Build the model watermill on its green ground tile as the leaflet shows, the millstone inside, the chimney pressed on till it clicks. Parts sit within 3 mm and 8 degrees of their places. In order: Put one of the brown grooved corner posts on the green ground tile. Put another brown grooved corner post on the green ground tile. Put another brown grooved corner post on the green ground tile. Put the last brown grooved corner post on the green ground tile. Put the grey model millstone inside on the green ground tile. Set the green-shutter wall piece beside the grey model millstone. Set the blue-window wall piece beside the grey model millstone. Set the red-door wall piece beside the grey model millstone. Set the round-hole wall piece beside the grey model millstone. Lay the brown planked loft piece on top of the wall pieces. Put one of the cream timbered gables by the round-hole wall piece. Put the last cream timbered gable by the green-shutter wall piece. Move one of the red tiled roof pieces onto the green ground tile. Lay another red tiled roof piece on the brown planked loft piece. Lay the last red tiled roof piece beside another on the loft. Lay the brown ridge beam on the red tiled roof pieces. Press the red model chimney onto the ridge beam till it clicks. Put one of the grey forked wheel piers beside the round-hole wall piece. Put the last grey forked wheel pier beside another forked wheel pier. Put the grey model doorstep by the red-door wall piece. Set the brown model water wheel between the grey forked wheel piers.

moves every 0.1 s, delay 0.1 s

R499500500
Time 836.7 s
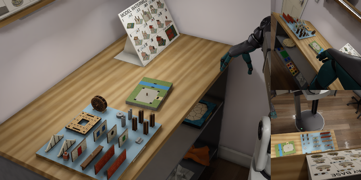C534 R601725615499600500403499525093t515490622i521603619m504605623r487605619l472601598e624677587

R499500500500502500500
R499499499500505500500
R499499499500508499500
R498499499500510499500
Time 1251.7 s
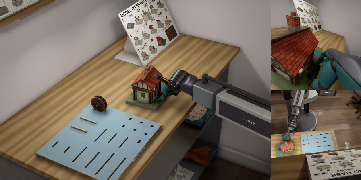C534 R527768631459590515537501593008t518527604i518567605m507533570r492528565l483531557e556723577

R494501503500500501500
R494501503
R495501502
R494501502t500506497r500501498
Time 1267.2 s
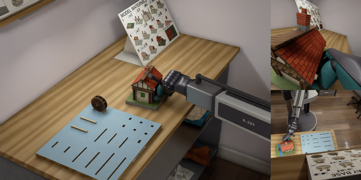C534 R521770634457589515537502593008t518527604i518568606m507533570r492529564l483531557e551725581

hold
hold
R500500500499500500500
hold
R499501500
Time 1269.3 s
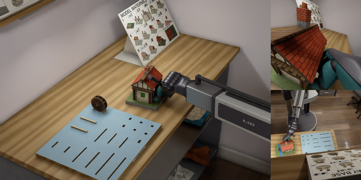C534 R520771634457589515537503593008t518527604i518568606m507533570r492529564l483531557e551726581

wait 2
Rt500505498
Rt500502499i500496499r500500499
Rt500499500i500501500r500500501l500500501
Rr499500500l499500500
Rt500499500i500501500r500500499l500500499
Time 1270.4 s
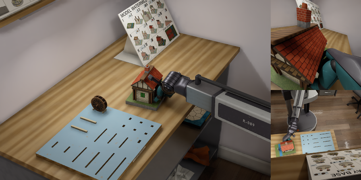C534 R520771634457589515537503593011t518525604i518570606m507533570r493529564l483531556e551726581

Ri499504500
hold
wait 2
R504497499
R509494496
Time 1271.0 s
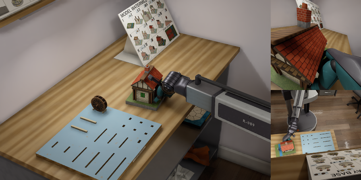C534 R520771634457589515537503593015t517523604i517574605m507533570r493529564l483531556e551726581

R515494493i500499500m500500505r500500503l500500502
R518495491m500502509l500500509
R514490494m500502509r499501509l500500507
R507482497t500499500m500503509r499501506l500501510
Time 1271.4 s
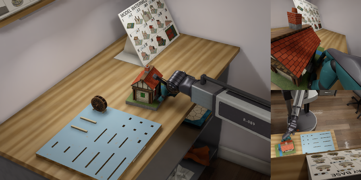C534 R526769631457589515537503593015t517523604i517574606m507533575r493529566l483531559e556724578

R502470500m500502507r499501504
R500459500m500502506r500501503l500501506
R499451500r500501503l500501502
R498449500r500501503l500501502
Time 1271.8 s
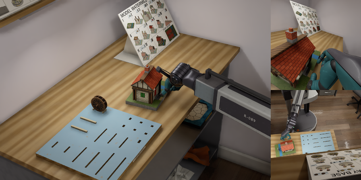C534 R528757630457589515537503593017t517522604i517574606m507536584r492530574l482531568e558715577

R495454499500498499500m500500501l500501502
R491461497501495499500
R485474494501492498500
R481486491502490496500
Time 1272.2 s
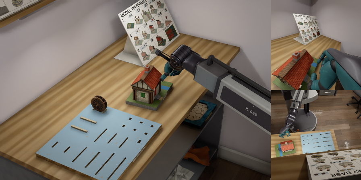C534 R527738629458590514534502594018t517522604i517574606m507536586r492531577l482532570e557699577

R476496488502486495500
R471501486502483495500
R469505486502482495500
R468506486502482495500
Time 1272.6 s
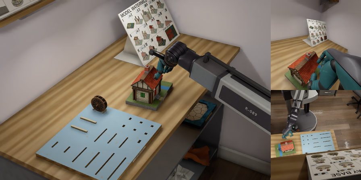C534 R518735624462592508516498599017t517522604i517574606m507536586r492531578l482532570e552696575

R468506487502482494500
R468506488502482494500
R467506489502482495500
R468506490502482495500
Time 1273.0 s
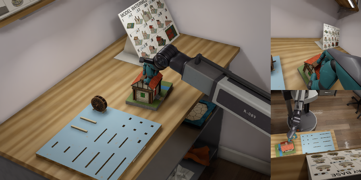C534 R504737619469595502489494599017t517522604i517574606m507536586r492531578l482532570e544697574

R467507491503481495500
R467507492503482495500
R467506493502482494500
R466505495502482494500
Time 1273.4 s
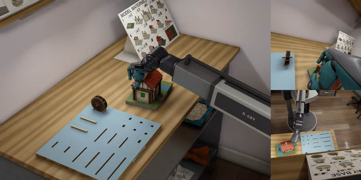C534 R491740615477597499463492593017t517522604i517574606m507536586r492531578l482532570e534698575

R466506497502482495500
R465507499502482495500
R465507500502482495500
R464506501502481494500
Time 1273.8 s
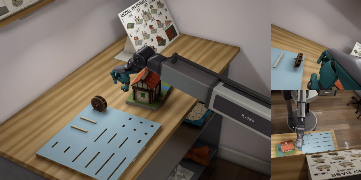C534 R477742613486599497440494580017t517522604i517574606m507536586r492531578l482532570e523699579

R465506501502482494500
R466507501502483495500
R471507501502485496500
R477507501501488497500
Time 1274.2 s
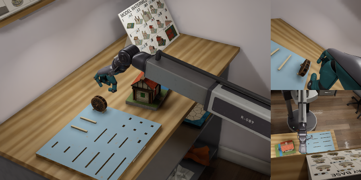C534 R463745613496600498421498561017t517522604i517574606m507536586r492531578l482532570e509699585

R486508500501493498500
R494509500500497499500
R498507500500499500500
R499504500
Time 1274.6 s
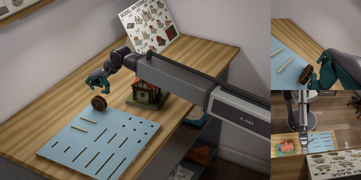C534 R457748614500600499414500551017t517522604i517574606m507536586r492531578l482532570e502701588

R500502500
hold
hold
hold
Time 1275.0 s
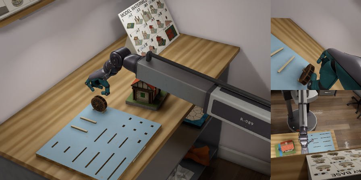C534 R457750614499600499414500551017t517522604i517574606m507536586r492531578l482532570e502703588

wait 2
Rt501498504i500504505m499502505
Rt501490511i501513512m498512519
Rt501479516i502523513m498534533
Rt499473514i504525508m500553531
Rt497478507i505514503m500551518
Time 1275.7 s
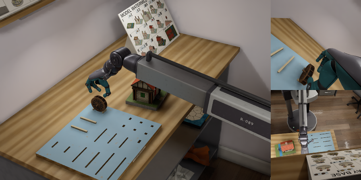C534 R457750614499600499414500551050t518508618i518591619m504556613r492531578l482532570e502703588

Rt498487502i505505501m502537505
Ri503503500m501520500
Rm501509499
R499501500t499501499i501499500m501499499
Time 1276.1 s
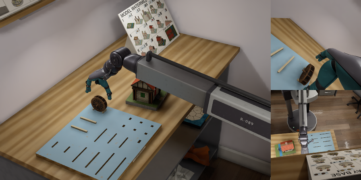C534 R457750614499600499414500551093t516491622i523602620m506603624r492531578l482532570e502703588

R499506499t499504499i500496501
R498513498t499505500m500495500
R498520498501500500500t500506500m500496500
R499523499
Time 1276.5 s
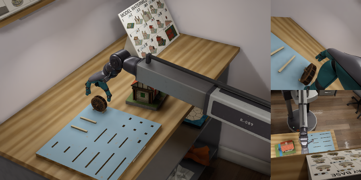C534 R456753613499600499414500551090t515495622i524599620m506600623r492531578l482532570e502705588

R500522500i500497501m500498500
R500516501
R500509500
hold
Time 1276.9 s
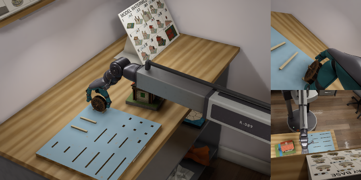C534 R456761613499600500414499551084t515498622i523597621m506597623r492531578l482532570e501712587

hold
Rt500502500i500489502m500498500
Rt500505500i500486502m500495500
Rm500495500
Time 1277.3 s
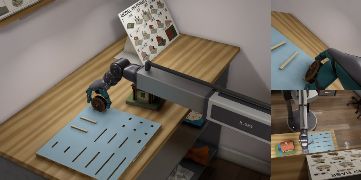C534 R456761613499600500414499551079t515499622i523591622m506596623r492531578l482532570e502713587

Rt500505500m500495500
Rt500499500i500501500m500495500
Rm500495500
Rm500495500
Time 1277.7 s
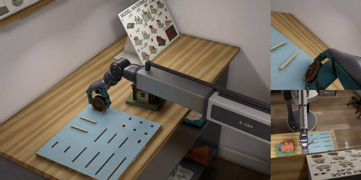C534 R456761613499600500414499551071t515502622i524586623m506591623r492531578l482532570e501713587

Rm500495500
Rm500495500
Rm500499500
Rt500507501i500497501m500497500l501500500
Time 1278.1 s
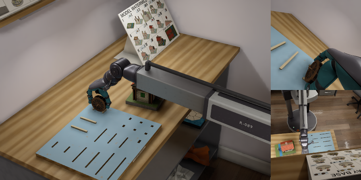C534 R456761613499600500414499551071t516500622i524587623m506585623r492531578l482532570e501713587

Rt500515500i500494500m500494499r500499496l501499497
R500499500t500520500i499491501m500491499l502499496
R500493500i499491500m500490498r500499496
R500487500t500519499i499488500m500487498r500499496l502500496
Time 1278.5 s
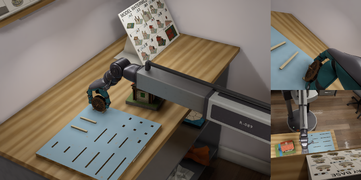C534 R456761613499600500414499551067t515503622i524585623m506585623r492530575l483531567e502713587

R500486500m500488498r500499496l501500496
R500489501i500490500r500499496
R499493501t501520499r500499496l501499496
R499496500r500499496l501500496
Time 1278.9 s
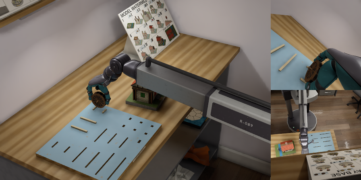C534 R456756613499600500414499551066t515503623i524584623m507584623r492529571l483531562e502709587

hold
R500499500t501520498r500499496l500500498
Rr500500496l500500498
hold
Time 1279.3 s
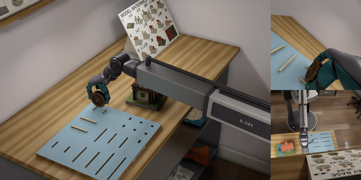C534 R456755613499600500414499551066t516503623i524584623m507585623r492528567l483531558e501708587

hold
R503497507i499490500r499501498
R508493516
R514488528500499500500
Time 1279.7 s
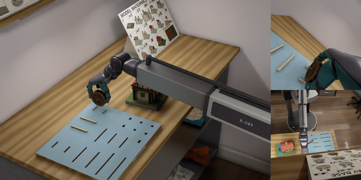C534 R457754615499600500414499551066t516503623i524584623m507585623r492529565l483531557e502707588

R519485537
R523483543499499500500
R527480545500499500500
R530479544500498500500
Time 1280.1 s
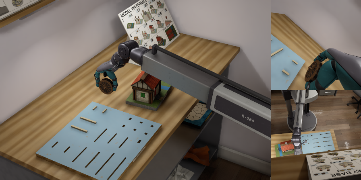C534 R465748631499600499413500550066t516503623i524584623m507585623r492529565l483531557e508702601

R532479542
R534479539500499499500
R536479537
R538481531500499500500
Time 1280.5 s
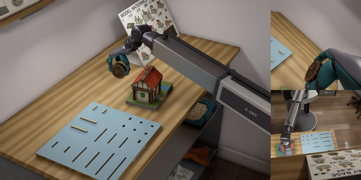C534 R478740646499600499412500548066t516503623i524584623m507585623r492529565l483531557e520694618

R539481526500498500500
R542481519
R544483514
R546485511501499500500
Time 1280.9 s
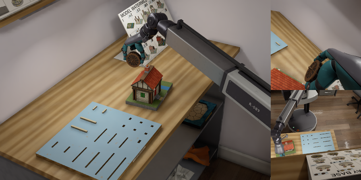C534 R497731658499600499411500546066t516503623i524584623m507585623r492529565l483531557e534687628

R546489509
R539498508500499499500
R529507506499499499500
R518520504
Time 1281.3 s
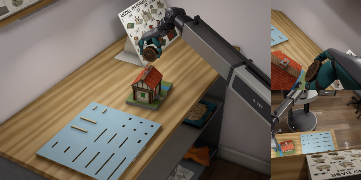C534 R515728662499600500411499545066t516503623i524584623m507585623r492529565l483531557e551684631

R510530502
R504535500
R501535500
R499526499
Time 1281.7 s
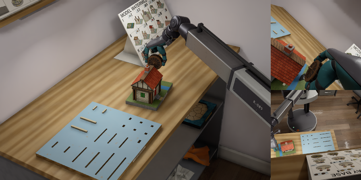C534 R519741662499600499410500544066t516503623i524584623m507585623r492529565l483531557e556693632

R499516499
R499508499
R499504500
R499502500
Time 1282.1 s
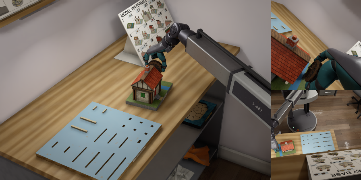C534 R519747662499600500410500545066t516503623i524584623m507585623r492529565l483531557e557700632

hold
hold
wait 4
R498500498
R498500496501499500500
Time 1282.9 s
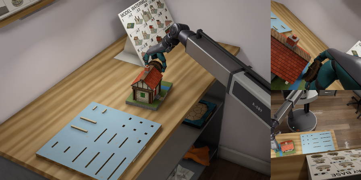C534 R519748663500600500410500545066t516503623i524584623m507585623r492529565l483531557e556701632

R497500495
R497500495
R497500495501500499500
R497500495
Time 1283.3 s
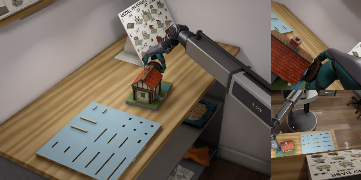C534 R518748661500600501410499544066t516503623i524584623m507585623r492529565l483531557e556701630

R498501496
R499502498
R499502500
R499502500
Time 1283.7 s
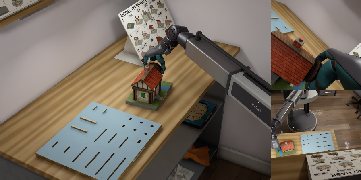C534 R518748659500600501410500544066t516503623i524584623m507585623r492529565l483531557e555701628

R499504500
R499505499
R499505499
R499505499
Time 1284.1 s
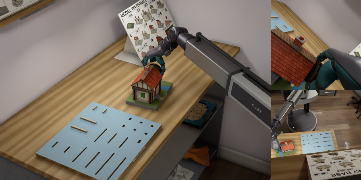C534 R517750660500600501410500544066t516503623i524584623m507585623r492529565l483531557e555703628

R499505500
R499505500
R500505500
R500505500
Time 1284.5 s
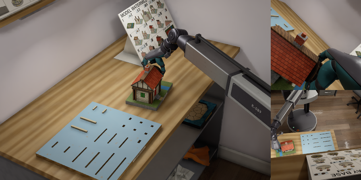C534 R517752660500600501410500544066t516503623i524584623m507585623r492529565l483531557e555705628

R499505500
R499506499
R499506499
R499505500
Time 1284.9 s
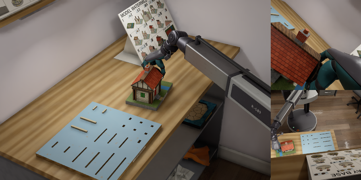C534 R518755659500600501410500544066t516503623i524584623m507585623r492529565l483531557e555707628

R499504500
R499504499
R500503499
R500503500
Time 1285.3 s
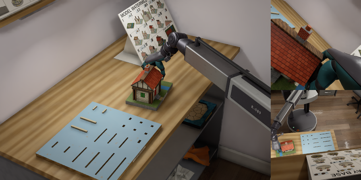C534 R517757659500600501410500544066t516503623i524584623m507585623r492529565l483531557e555709628

R499503500
R499504500
R499504499
R499505500
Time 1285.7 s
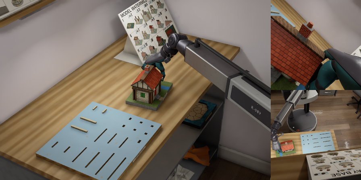C534 R517758660500600501410500544066t516503623i524584623m507585623r492529565l483531557e555710628

R499504500
Rt500519498m499489499r500500498
R499500500
R499500500
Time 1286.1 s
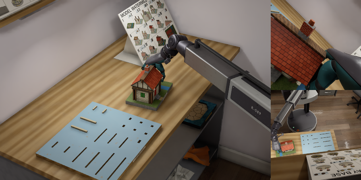C534 R517759660500600501410500544066t516503623i524585623m506585623r492529564l483531557e555711628

hold
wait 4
Rt500511499i499493500m500493499r500500499
Rt500502500i500499500m500499500r500500499
Rt500499500i500501500m500501500r499500500
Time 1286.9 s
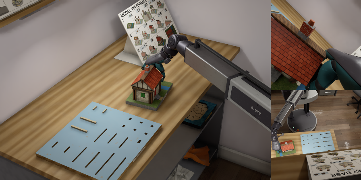C534 R517759660500600501410500544067t516503623i524585623m506585623r492529564l483531556e555711628

Rr499500500
Rt500499500i500501500m500501500r500500499
Rt500499500m500501500r500500499
Rt500496500i500504500m500504500
Rt499493499i500508499m500509500r500501504l500500502
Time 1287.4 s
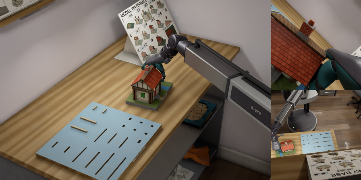C534 R517759660500600501410500544071t516501623i524587623m506587623r492529565l483531557e555711628

Rt499496499r500501506l500500508
Rt499500499i500505499l500500507
Rt500503500r500500506l500501509
Rr499500505l500501506
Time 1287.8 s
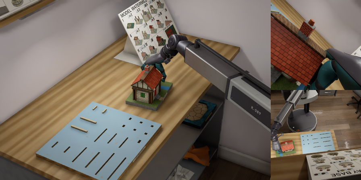C534 R517759660500600501410500544083t515496622i524594622m506596623r492529570l483530562e555711628

Rr499500504l500501505
Rt500501500r499501503l500502504
Rr500501502l500501502
R500498499l500501502
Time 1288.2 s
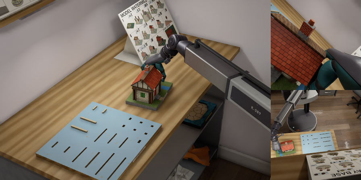C534 R517759660500600501410500544082t515499622i524595622m506596623r491530576l482531568e555711628

R500492500r500501501l500500502
R500483501
R500472502
R501462504
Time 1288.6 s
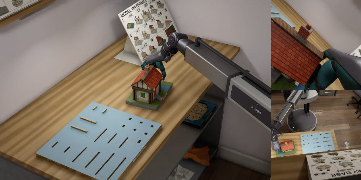C534 R518756660500600501410500544081t515499622i524595622m506596623r491531578l482532570e555708628

R503456509
R505457512
R504464511
R503472509
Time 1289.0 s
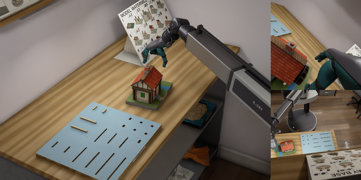C534 R519739663500600501410500544081t515499622i524595622m506596623r491531579l482532571e556693632

R501483506
R500490503
R500495501
R500497500
